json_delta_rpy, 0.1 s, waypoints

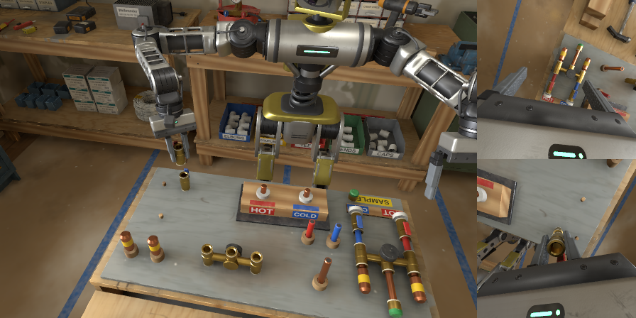R 387 -360 157, 22 13 -97, 50 -86 0, 28. L 546 272 264, 36 4 -93, 10 -99 0, 110. Base. Camera 1016 -125 739, -73 -8 -67, -12 99 0

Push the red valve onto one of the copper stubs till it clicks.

{"right": {"position": {"x": 3.9, "y": 27.7, "z": 7.4}, "rotation": {"roll": 0.0, "pitch": 0.0, "yaw": 17.0}, "grip": 0.16}, "left": {"position": {"x": -0.7, "y": -0.2, "z": 0.2}, "rotation": {"roll": 0.0, "pitch": -0.2, "yaw": -0.2}}, "base": {"forward": 0.1, "left": 0.1, "turn_left": 0.1}}
